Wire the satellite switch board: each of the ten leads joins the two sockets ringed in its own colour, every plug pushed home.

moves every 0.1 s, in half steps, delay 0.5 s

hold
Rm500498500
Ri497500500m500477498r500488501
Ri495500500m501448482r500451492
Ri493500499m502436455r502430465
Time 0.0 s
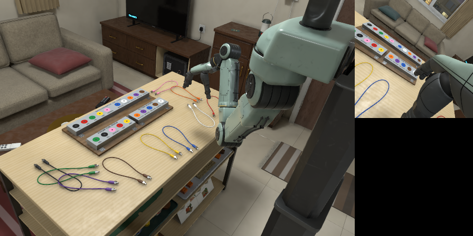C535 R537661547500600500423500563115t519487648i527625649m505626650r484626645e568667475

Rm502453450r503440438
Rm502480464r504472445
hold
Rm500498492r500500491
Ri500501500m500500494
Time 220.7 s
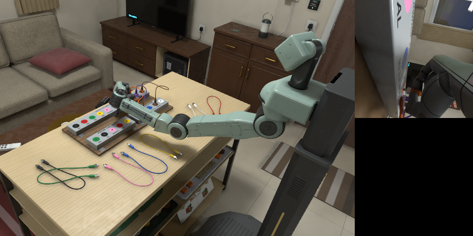C535 R450709607556543571427487567000t523542629i525566631m508554576r487552567e521693515

hold
hold
hold
R500502502
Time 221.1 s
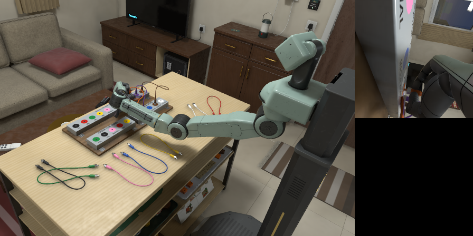C535 R450709607556543571427486566000t522542629i525566631m508554575r487552567e521693514

R500490504t504515493i503485491
R500482504t503514493i503486491
R500476502t502510495i502490494m500501500
R502484498t501506497i500493496r500500499
Ri501494496
hold
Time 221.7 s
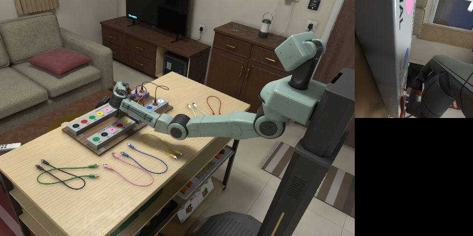C535 R450709607556543571427486567000t522542629i525566631m508554575r487552567e521693514

Ri501494497
hold
R500500500t502505498r500500501
R498506500496500498500
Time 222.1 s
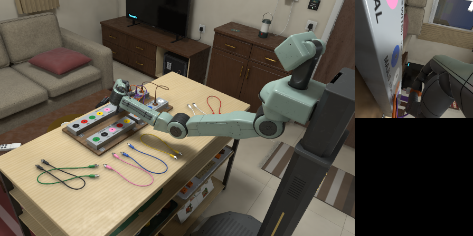C535 R450705607556543571427487567000t523542629i525566631m508554575r487552567e520692515

R498512498492500498500
R500512498494500500500
R500508498
R500508500
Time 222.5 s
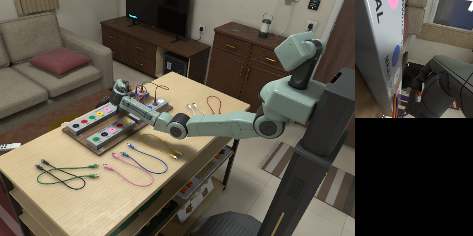C535 R450705607556543571427487567000t523542629i525566631m508555575r487552567e520692515

R500508500
R500506500
R500504500
hold
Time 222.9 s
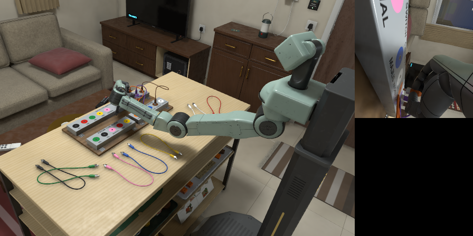C535 R450707607557545569426490567000t524541629i525566631m508555575r487552567e520691515

hold
R500504500t501508497i502492496m500499501
R500506500t501511495i502489494
R502510500t502513494i503487492
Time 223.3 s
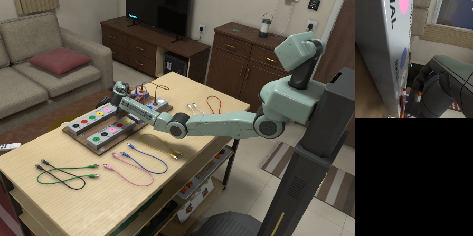C535 R450709606557545569426490567000t524541629i525566631m508555575r487552567e520692515

R502514500t502515493i503486491
R502514500t503516492i504484490
Rt503518491i504483489
Rm500501499
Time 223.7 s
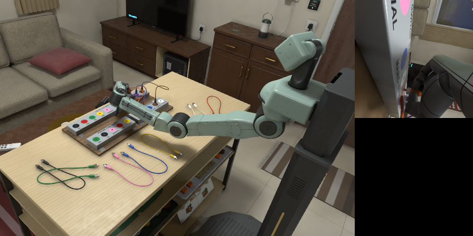C535 R449709606556545569426490567000t523542629i525566631m508554576r487552567e520691515

hold
Rt504520489i505481487
R504512500t504521488i505480486
R504518500i505479486
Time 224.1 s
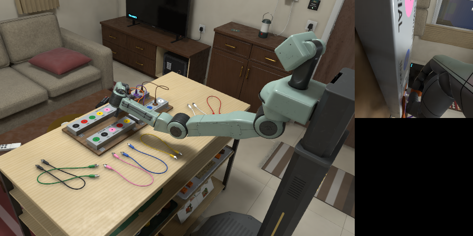C535 R450710606556545569426490567000t522542629i525566631m508554576r487552567e520692515

R504522500
R504524500
R506526500i505479485
R506528498t503522488i505478486
R506530498
R506534498
hold
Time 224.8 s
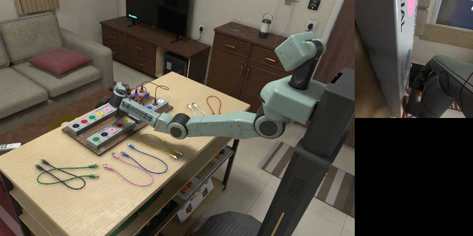C535 R450711606556545569426489567000t523542629i525566631m508555575r487552567e520693515

R506530500
R506520500
R504512502
R504510502t505521488i505476484
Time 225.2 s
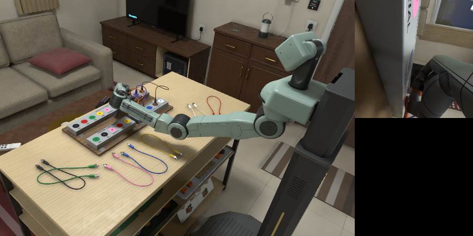C535 R450712606556546569426488567000t521544628i524568632m508555575r487552567e521693514

hold
hold
R502504500t504518490i504479486
R502498498t503513493i503483490r500500499
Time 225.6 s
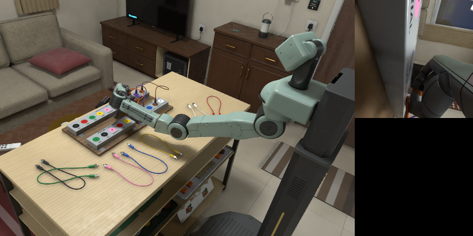C535 R450712606556546569426489567000t520544628i524568633m508555575r487552567e521693514

R500492498t502509495i502487492
R502488498t502507496i501489494
R502484498t501506497i501490495
R502480498500500500500t501505497i502492496
R502480498t500505498r500500501
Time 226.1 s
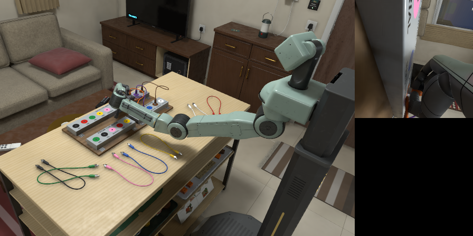C535 R450712606556546569426490567000t521544629i525568633m508555575r487552567e520693515

Rt499504498i501493497m500499501r500499502
Rt499504498i500494497m500499503r500499503
hold
Rt500503498m500499503r500499503
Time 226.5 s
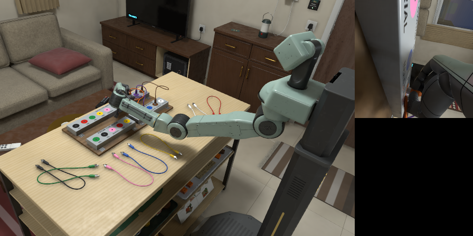C535 R450711606557545569426491567000t523543629i524567632m508555575r487552567e520693514

R502494498m500499503
R500498498t500502499i501496498m500500502
Rt500501500i500499500m500501499r500500499
Rt501500500i500501500r500501498
